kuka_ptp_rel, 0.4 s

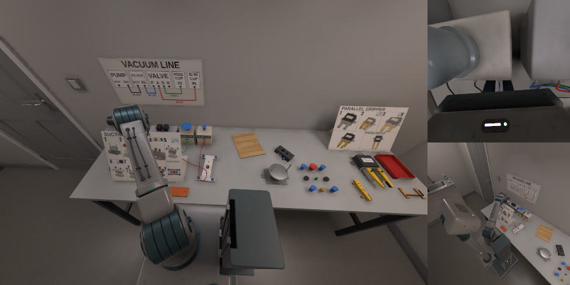R joints 60 64 7 67 -5 37 37, 458 -574 46, 17 -16 -97, -99 -1 -17, 14. Torso joints 601. Base. Head -87 48. Camera -72 71 790, 3 -66 -75, -100 -5 0

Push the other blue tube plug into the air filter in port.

PTP_REL {A1 -0.09, A2 -0.01, A3 0.09, A4 0.11, A5 0.03, A6 -0.18, A7 -0.08}
GRIP(26.5)
SET_base({forward 0.0, left 0.0, turn_left -0.04})
